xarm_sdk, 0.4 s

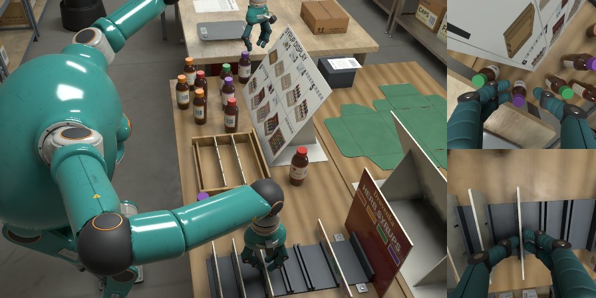R 479 -433 52, 8 0 -100, 100 -1 8, 6, tips 0 -12 145, 12 10 147, -12 11 147. L 632 361 183, 1 -1 -100, -87 -50 0, 37, tips 0 28 146, 12 -26 147, -12 -26 147. Base. Camera 291 -908 856, 13 73 -67, 99 -17 1
right.set_servo_cartesian([479.0, -433.3, 51.6, 175.2, -0.2, 89.6])
right.set_gripper_position(42)
right.move_thumb(0.0, -12.3, 145.3)
right.move_index(11.5, 10.5, 147.0)
right.move_middle(-11.5, 11.4, 146.7)
left.set_servo_cartesian([632.3, 360.9, 183.1, -179.9, -1.0, -60.0])
left.set_gripper_position(248)
left.move_thumb(0.0, 27.6, 145.9)
left.move_index(11.5, -26.4, 146.8)
left.move_middle(-11.5, -26.4, 146.8)
base.move(0.0, 0.0, 0.0)

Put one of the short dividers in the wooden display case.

right.set_servo_cartesian([478.8, -433.3, 49.2, 175.2, -0.2, 89.5])
right.set_gripper_position(3)
right.move_thumb(0.0, -7.3, 145.3)
right.move_index(11.5, 5.5, 145.8)
right.move_middle(-11.5, 5.1, 146.7)
left.set_servo_cartesian([632.4, 360.9, 183.0, -180.0, -1.0, -60.0])
left.set_gripper_position(249)
left.move_thumb(0.0, 27.5, 146.0)
left.move_index(11.5, -26.2, 146.9)
left.move_middle(-11.5, -26.2, 146.9)
base.move(-0.1, 0.1, 0.0)
